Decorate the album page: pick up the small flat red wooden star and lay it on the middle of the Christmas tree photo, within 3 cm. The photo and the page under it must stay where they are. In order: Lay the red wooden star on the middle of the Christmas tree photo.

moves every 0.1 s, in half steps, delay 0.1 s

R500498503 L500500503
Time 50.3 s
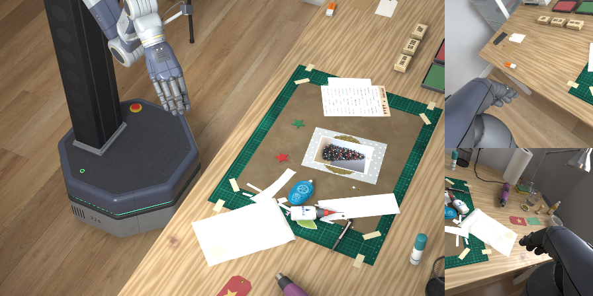C547 R470811586514599494534489407096t515488623i521606624m504606625r487607622l472604602e433825653 L518808692498599485420489441096t515512623i521394624m504394625r487393622l472396602e432797696

Rm500498500
Ri498500500m500481499r500489501l500498501
Ri496500500m500456485r500458494l502476507
Ri495500500m502446462r502437467l506446496
Rm502460457r503451448l507440468
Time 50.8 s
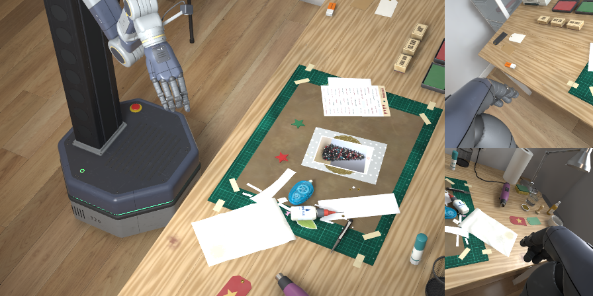C547 R470811586514599494534490407080t515488623i517606624m504560608r488561612l474575609e433825653 L518808692498599485420489441096t515512623i521394624m504394625r487393622l472396602e432797696

Ri498500500m502484470l505463455
Rl501490466
Rm500499494l500500486
Rt500501500i500499500m500499496r500500495l500501494
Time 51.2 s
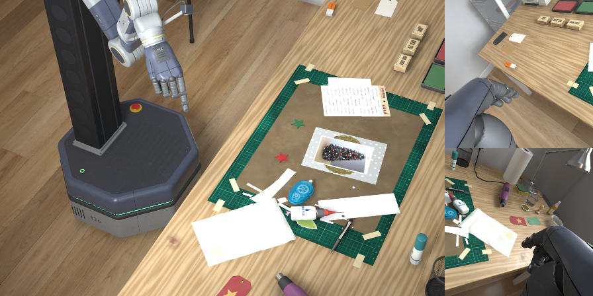C547 R470811586514599494534489407072t515488623i515605624m506544578r490540571l478538563e433825653 L518808692498599485420489441096t515512623i521394624m504394625r487393622l472396602e432797696

R518492506501508494500t500509501i500491501m500500497
R549484509501518489500t500514501i500488501
R570478510501524486500t500514499i500485495
R576476511503528485500t500512493i500486489
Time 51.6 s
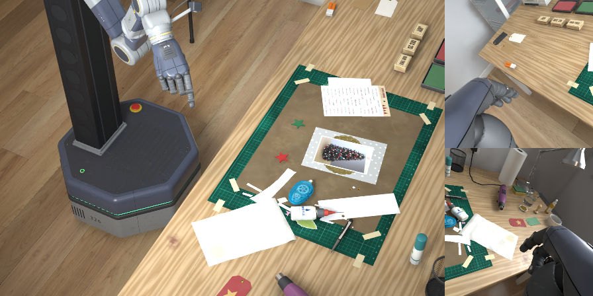C547 R480808587520598493522489403051t515501624i515591624m506544575r490540566l479539560e437823654 L518808692498599485420489441096t515512623i521394624m504394625r487393622l472396602e432797696

R574474512505528483500t500513485i500487483
R574474512503528482500t501510485i500496493
R574476512502528483500t500504491i500497494 L497498503
R574476512502528483500t499501498i500499500
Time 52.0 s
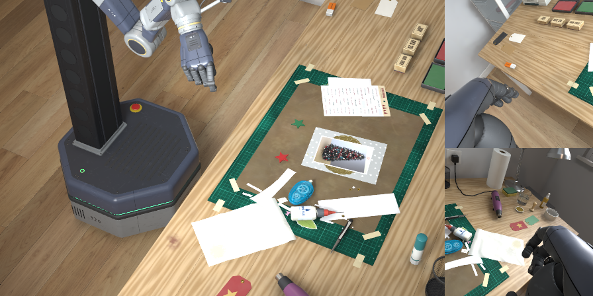C547 R497803589530595490500490400032t516515608i515579610m506544575r490540566l479539560e446817656 L518808692498599485420489441096t515512623i521394624m504394625r487393622l472396602e432797696

R575476514503528482500t500504500i501495498m500500498r500501498l500500498
R575476514503526482500t500502500i500499500m500500499r500501500l500500499
R574476512502526483500t501505499i501496499m500500498r500500498l500500498
R574476512503528485500t500498499i499503500m500500501r500500501l501500501
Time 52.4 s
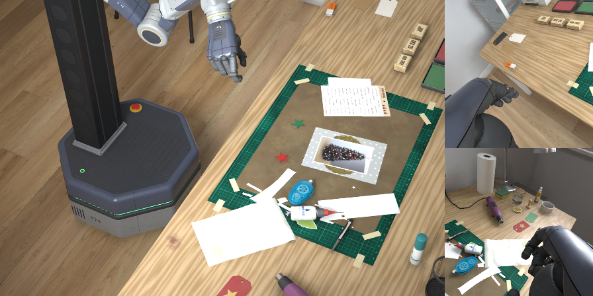C547 R514798591540591485478494403027t516518608i516576609m506544573r490540565l478539559e455809658 L518808692498599485420489441096t515512623i521394624m504394625r487393622l472396602e432797696

R574476512505528483500t500502499i500498498m500499500r499500500l501500500
R568478511502526483500t500498499i500502499m500500501r500500501l500500501
R548484508500518487500
R519492505m500500501
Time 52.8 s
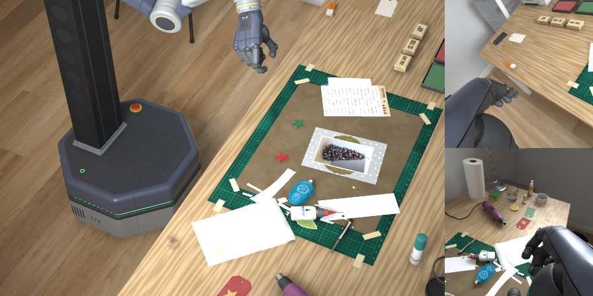C547 R529793593546586479460499408028t516517607i516577608m506544574r490540566l478539559e463800659 L518808692498599485420489441096t515512623i521394624m504394625r487393622l472396602e432797696

hold
hold
hold
hold
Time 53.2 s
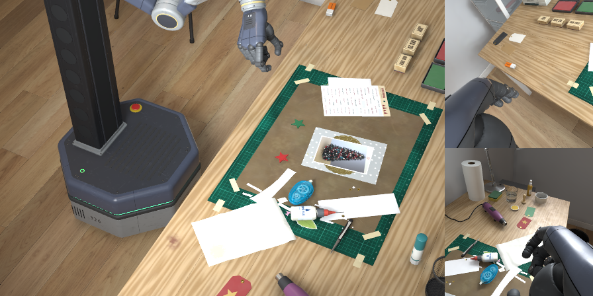C547 R529793593547586479460499408029t516517607i516577608m506543574r490540566l478539559e463799659 L518808692498599485420489441096t515512623i521394624m504394625r487393622l472396602e432797696

R497498503
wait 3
R498500504 L498502501
R498508504e503506500 L498508501e502508499
R498516501e503516500 L500516503e503518497
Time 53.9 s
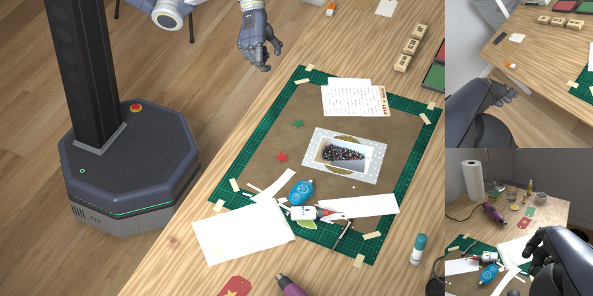C547 R529794593547586479460500408029t516517607i516577608m506543574r490540566l478539559e463800659 L517809692498599484420489441096t515512623i521394624m504394625r487393622l472396602e432798696

R498524501e503524497 L500524503e503526497
R498532501e502532499 L498532501e502534499
R498540501e500538500 L498542501e501540502
R498548501e497542500 L498548501e501546504
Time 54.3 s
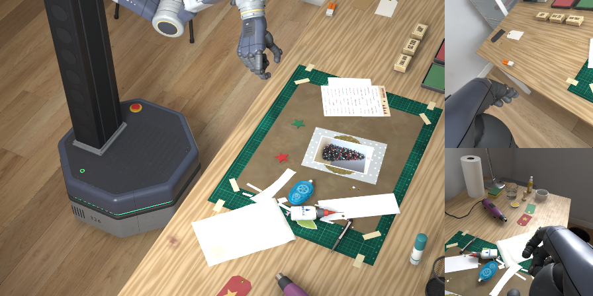C547 R529802593547586479460499408029t516517607i516577608m506543574r490540566l478539559e463808659 L518816692498599485420489441096t515512623i521394624m504394625r487393622l472396602e432805696

R500546503e499542498 L500546503e500544503
R498542504e502540499 L498542504e500542500
R498536501e502538499 L497540503e502540499
R498536501e502538499 L498538501e502540499
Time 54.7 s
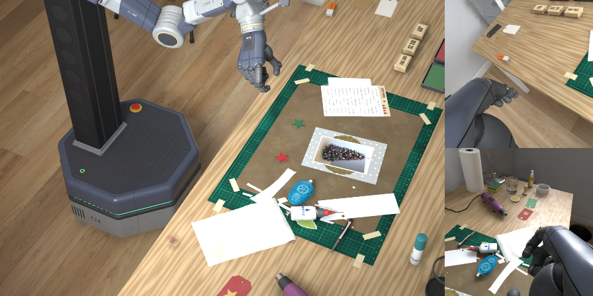C547 R529812593547586479460499408029t516517607i516577608m506543574r490540566l478539559e463817660 L517827692498599485420489441096t515512623i521394624m504394625r487393622l472396602e432815697

R498538501e502538499 L498540501e502540499
R498538501e502538499 L500538503e503538497
R498538501e502538499 L500538503e503540497
R497540503e502540499 L500540503e503542500
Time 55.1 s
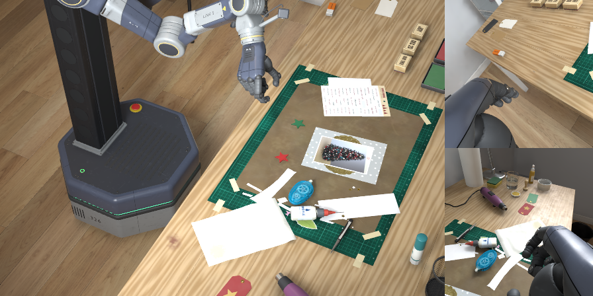C547 R529821593547586479460499408029t516517607i516577608m506543574r490540566l478539559e463826660 L518835692498599485420489441096t515512623i521394624m504394625r487393622l472396602e432824697

R498538504e502538499 L498540501e502540499
R500536503e503536497 L498536501e502538499
R498534501e503536497 L498536501e503536497
R498538501e502538499 L498540501e502540499
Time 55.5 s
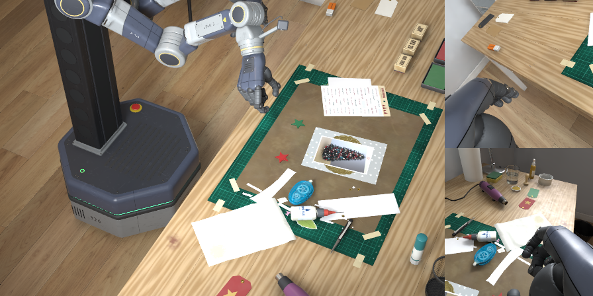C547 R529829593547586479460499408029t516517607i516577608m506543574r490540566l478539559e463835660 L518844692498599485420489441096t515512623i521394624m504394625r487393622l472396602e432833697

R498542501e502540499 L498542501e500542500
R498540501e502538499 L498538501e502540499
R498538501e502538499 L500538503e502540499
R500538503e502538499 L500540503e502540499
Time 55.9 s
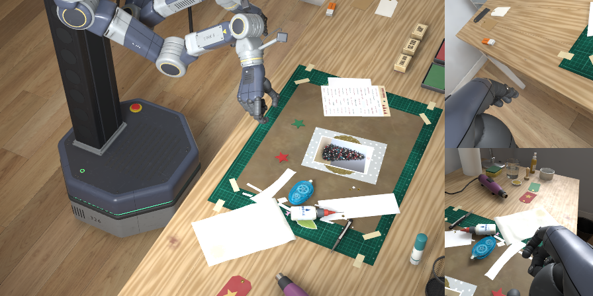C547 R529839593547586479460499408029t516517607i516577608m506543574r490540566l478539559e463844660 L518853692498599485420489441096t515512623i521394624m504394625r487393622l472396602e432842697

R500538503e502538499 L498540501e502540499
R498536501e502538499 L498538501e502540499
R497538503e502538499 L498538501e502540499
R497538503e502538499 L500538503e502540499
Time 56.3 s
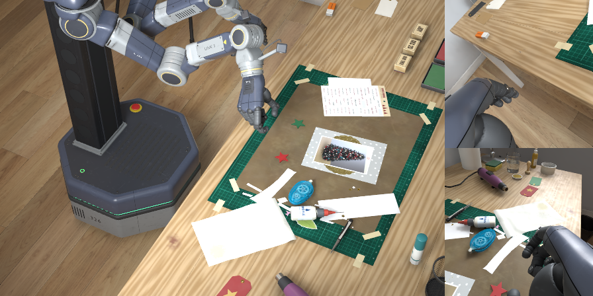C547 R529847593547586479460499408029t516517607i516577608m506543574r490540566l478539559e463853660 L518862692498599485420489441096t515512623i521394624m504394625r487393622l472396602e432851697

R498538501e502538499 L498538501e502540499
R498538501e502538499 L498538501e502540499
R498538501e502538499 L498538501e502540499
R498532501e503534497 L500534503e503536497
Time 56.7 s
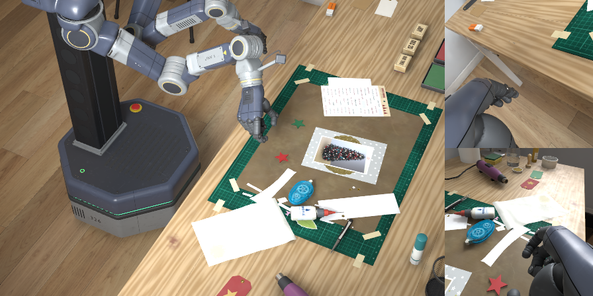C547 R529856593547586479460499408029t516517607i516577608m506543574r490540566l478539559e463862660 L517871692498599485420489441096t515512623i521394624m504394625r487393622l472396602e432860697

R498524501e505530496 L500526503e503530495
R500516503e505520496 L498516501e503520495
R500508503
hold
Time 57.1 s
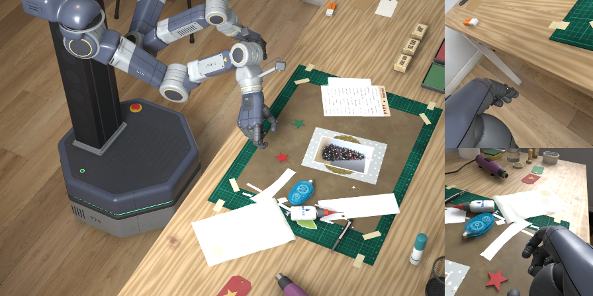C547 R529860593547586479460499408029t516517607i516577608m506543574r490540566l478539559e463867659 L518875692498599485420489441096t515512623i521394624m504394625r487393622l472396602e432864696

hold
L498502501
R498500501
hold
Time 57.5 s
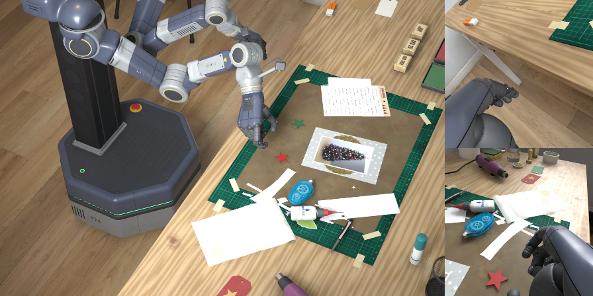C547 R529860593547586479460499408029t516517607i516577608m506543574r490540566l478539559e463867659 L517875692498599485420489441096t515512623i521394624m504394625r487393622l472396602e432864696

R511512494
R526532484502502499500
R530542480
R527540486
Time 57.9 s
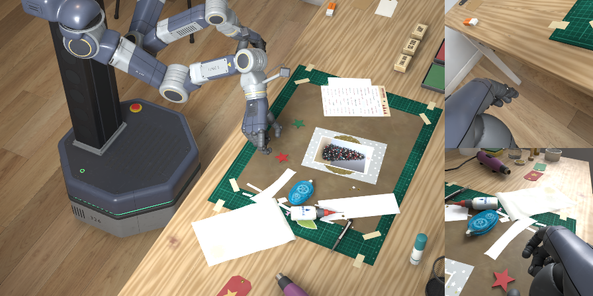C547 R534866590547586479459500409029t516517607i516577608m506543574r490540566l478539559e463866658 L517875692498599485420489441096t515512623i521394624m504394625r487393622l472396602e432864696

R518534491500500500500
R511530494
R506524498
R503520500
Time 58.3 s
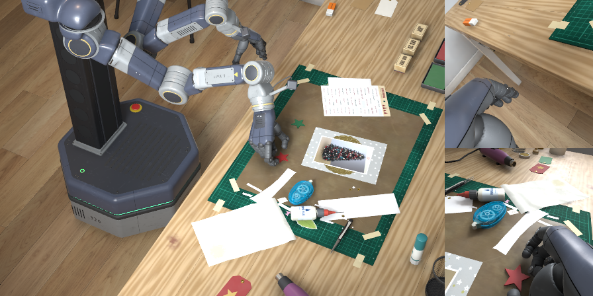C547 R537873588547586479459501409029t516517607i516577608m506543574r490540566l478539559e463867657 L517875692498599485420489441096t515512623i521394624m504394625r487393622l472396602e432864696

R500512500
hold
hold
Rt499501499i500499500
Rt500505499i500495500
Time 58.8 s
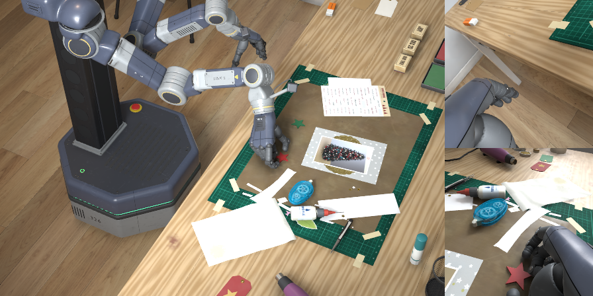C547 R537874588547586479459500409028t517517607i516577607m506543574r490540566l478539559e463867657 L517875692498599485420489441096t515512623i521394624m504394625r487393622l472396602e432864696

Rt500505500
Rt500504500i500496501
Ri501496501
Rt499502500i500496501
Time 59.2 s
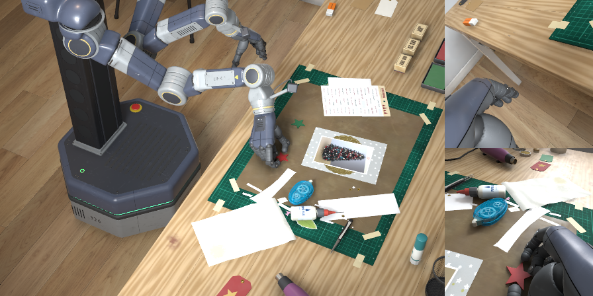C547 R537874588547586479459500409020t517522606i517570607m506543574r490540566l478539559e463867657 L517875692498599485420489441096t515512623i521394624m504394625r487393622l472396602e432864696

Ri500496500
Rt499499500i500499500
Rt500502499i501497498m500500497r500500497l501501498
R500498503
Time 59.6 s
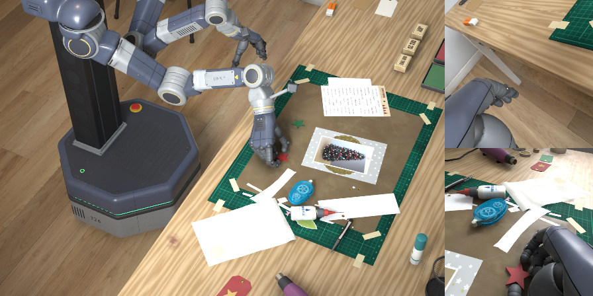C547 R537874588547586479459500409020t517521606i517569607m506543574r490540565l479539559e463867657 L517875692498599485420489441096t515512623i521394624m504394625r487393622l472396602e432864696

R500490503t500504499i501495499m500500497r500500497l501500497
R498482501t499503499i500495499m500500497r500500497l500500498
R498478501t499501499i500496499m500500497r500500497l500500498
R498476501m500500497r500501498l500501498
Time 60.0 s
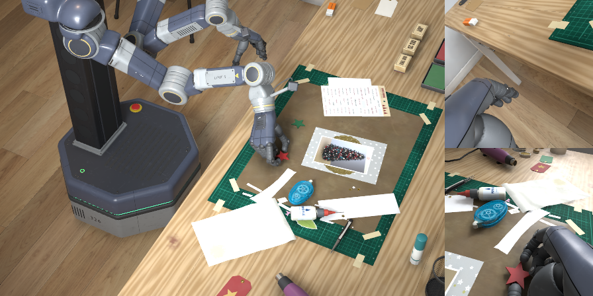C547 R537872588547586479459500409019t517522606i517570608m506543569r490540561l479540556e463866656 L517875692498599485420489441096t515512623i521394624m504394625r487393622l472396602e432864696

R498476501t500501499
R498482501
hold
hold
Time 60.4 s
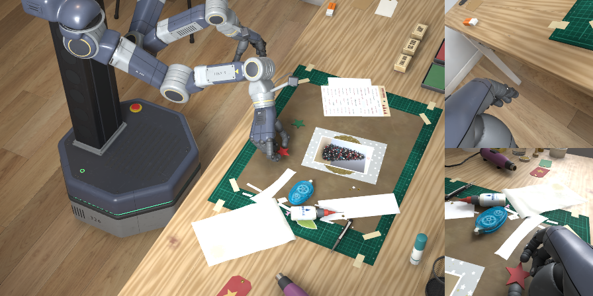C547 R537868588547586479459500409020t517522606i517570608m506543568r491541560l479541554e464864656 L517875692498599485420489441096t515512623i521394624m504394625r487393622l472396602e432864696

R521482504497486497500
R544468503495472494500
R557466503492468493500
R565476504492468493500
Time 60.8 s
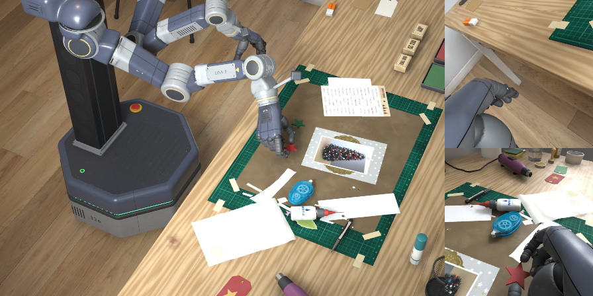C547 R546864589552584485475498403020t517522606i517570608m506543568r491541560l479541554e466861655 L517875692498599485420489441096t515512623i521394624m504394625r487393622l472396602e432864696

R568484504494466492500
R568490504494466492500
R571494505494466492500t501502500
R571500505494466492500i501495498m500501499r499501499
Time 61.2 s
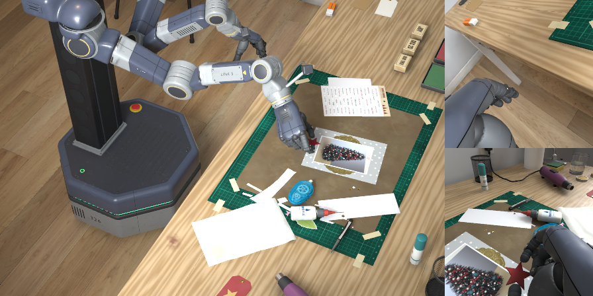C547 R562861590559581495500494400020t517522607i517570608m506543568r491541560l479541554e468856651 L517875692498599485420489441096t515512623i521394624m504394625r487393622l472396602e432864696

R569510503494466492500t500504499m500501498r499501498l500500499
R565518504494468492500
R551526502494474492500i501495499m500500498l500500498
R535532502496482495500r500501499
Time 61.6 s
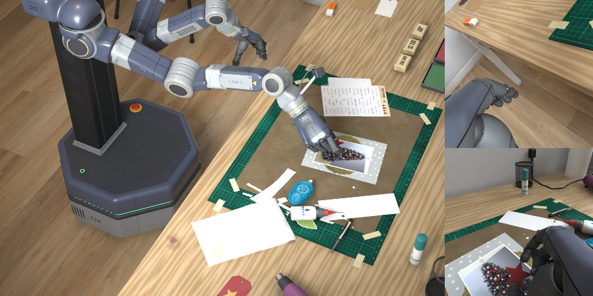C547 R576865590562578506522489403020t517522607i517569608m506544565r490542558l478541553e469850646 L517875692498599485420489441096t515512623i521394624m504394625r487393622l472396602e432864696

R521532504
R510528502
R501522502t500503498
R498516501t500502499i500496499m500500501r500500501l501500501
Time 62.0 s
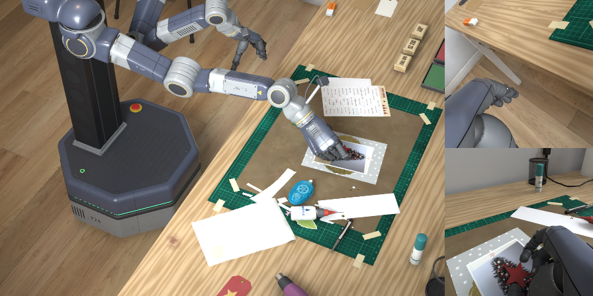C547 R579871591563577508526488404020t517522607i517570608m506544565r490542558l478541552e469848644 L517875692498599485420489441096t515512623i521394624m504394625r487393622l472396602e432864696

R497510503m500500502r500499501l501500502
Ri500496498r500499502
Rm500500502
hold
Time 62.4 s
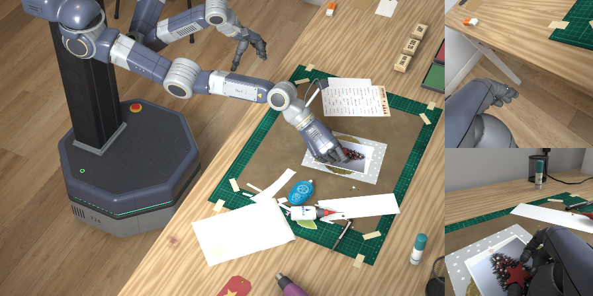C547 R579873591563578507526489404020t517522607i517570608m506544567r490542560l479541554e469849644 L517875692498599485420489441096t515512623i521394624m504394625r487393622l472396602e432864696

hold
hold
R498496501
hold
R497496503
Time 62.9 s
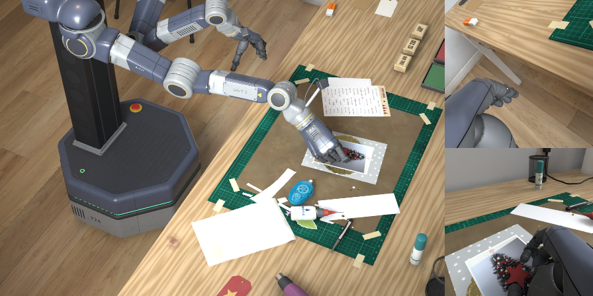C547 R579873591563578508526489404020t517522607i517570608m506544568r490542560l479541554e469848644 L517875692498599485420489441096t515512623i521394624m504394625r487393622l472396602e432864696

hold
hold
hold
R498496501t500501499i500498499
Rt500499500i500499500
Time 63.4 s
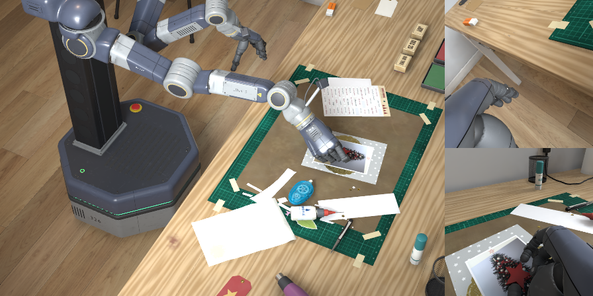C547 R579872591563578508526489404020t517522607i517570608m506544568r490542560l479541554e469848644 L517875692498599485420489441096t515512623i521394624m504394625r487393622l472396602e432864696

R497492503t500498500i500502500
R497488503t500497500i500503500
R495474504t499494501i499508500m500500502r500500502l500499501
R489458506t499496500m500499504
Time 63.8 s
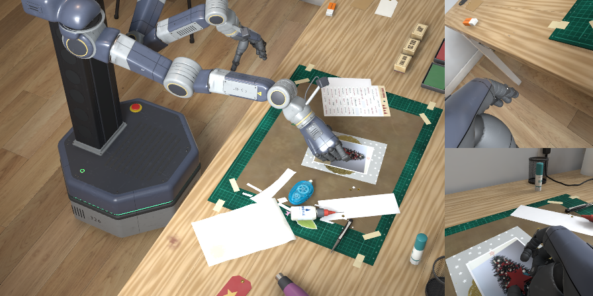C547 R579870591563578507526489404025t517519607i517574608m506544568r490542560l479540554e469848645 L517875692498599485420489441096t515512623i521394624m504394625r487393622l472396602e432864696

R476444512m500499505l500500503
R461436516m500500504r500500502l500500503
R445434524r500500502
R431438530r500500502l500500502
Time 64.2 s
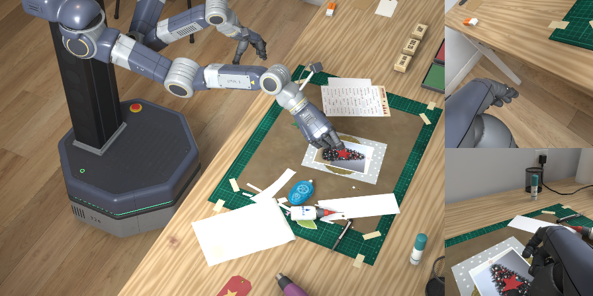C547 R571856594563577507525488404029t516516607i516578608m506544573r490542563l478540558e468853649 L517875692498599485420489441096t515512623i521394624m504394625r487393622l472396602e432864696

R428446532m500500501r500500502e492536535
R436456529
R461476519r500499501
R486492509r500499501l501499501
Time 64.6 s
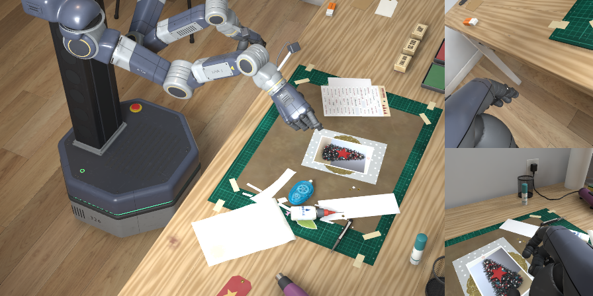C547 R558847599563577507526488404029t516516607i516578608m506544574r490541565l478540559e467860655 L517875692498599485420489441096t515512623i521394624m504394625r487393622l472396602e432864696

hold
hold
hold
hold
